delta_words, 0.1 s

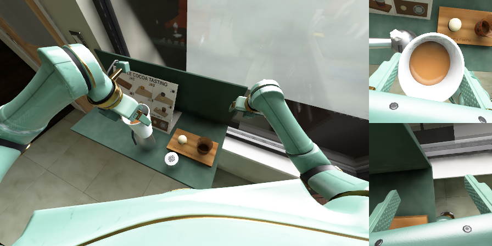R 269 440 370, 13 89 44, 96 1 -28, 96. L -157 323 251, 16 95 27, 85 1 -52, 80. Base. Head -6 55. Camera 661, 0 82 57, 100 0 0

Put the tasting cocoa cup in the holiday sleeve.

R right 0 tipaway 0 L right 45 down 20 away 1 cw 3 tipright 1 close 2 B500500500
